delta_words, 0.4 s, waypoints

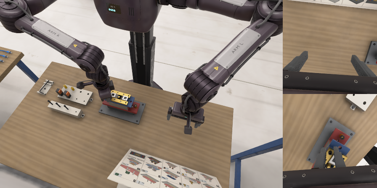R -184 707 383, 0 100 0, -30 -1 95, 19. L 160 685 249, 0 100 0, -95 0 31, 110. Base. Camera 857, -2 87 49, 100 3 0

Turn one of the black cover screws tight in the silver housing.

R right 2 near 2 ccw 35 close 4 L left 1 up 1 ccw 1 B500500501
